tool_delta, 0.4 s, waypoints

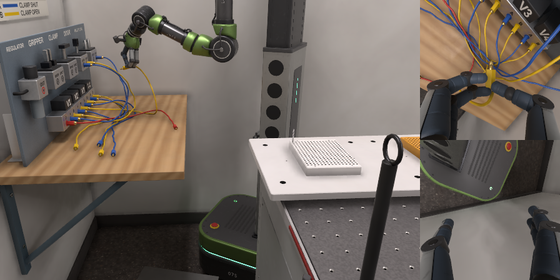R 306 723 1780, -40 92 3, -91 -40 -7, 126, tips 0 -75 146, 12 74 147, -12 74 147. L -359 277 1549, -24 97 0, -59 -15 79, 2, tips 0 10 127, 12 -12 131, -12 -4 130. Base. Camera 1346, 0 37 93, 100 1 0

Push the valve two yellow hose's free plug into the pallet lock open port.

R500500500t500500500i500500500m500500500 L484614506487494531498t500484489i500516491m500513491 B500500500
